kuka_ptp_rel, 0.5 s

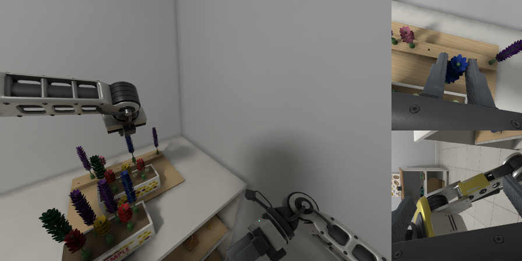R joints 7 43 -22 119 -75 82 -4, 270 -90 52, -30 85 -43, 50 -24 -83, 110. L joints 120 36 -116 98 -112 83 97, 570 243 241, 58 40 -71, 57 -82 0, 23. Torso joints 354. Base. Camera 132 -2 458, 90 -2 -44, -3 -100 0

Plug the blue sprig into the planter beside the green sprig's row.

L: PTP_REL {A1 -1.28, A2 -5.81, A3 1.87, A4 2.07, A5 1.06, A6 3.65, A7 6.99}
L: GRIP(0.0)
